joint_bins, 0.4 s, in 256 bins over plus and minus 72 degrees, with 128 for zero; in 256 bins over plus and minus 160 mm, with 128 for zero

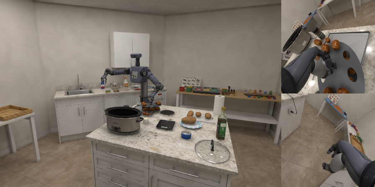R joints 64 69 -53 117 69 -72 30, 520 -290 288, 0 -1 -100, 97 26 0, 22, tips 15 21 124, 15 73 126, 7 43 74, -10 40 66, -21 39 59. L joints -8 53 36 80 74 -78 -46, 409 616 130, 0 0 -100, -96 28 0, 21, tips 17 -27 124, 24 -63 125, 6 -63 125, -10 -43 56, -22 -42 51. Torso joints 866. Base. Camera 1972 1982 715, -69 -69 -22, -71 71 0

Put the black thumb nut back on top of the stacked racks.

128 128 128 128 128 128 128 58 128 128 128 128 128 128 128 128 128 128 128 128 128 128 128 173 141 85 82 147 92 49 17 129 138 131 129 125 130 128 122 130 128 128 128 128 128 128 128 128 128 128
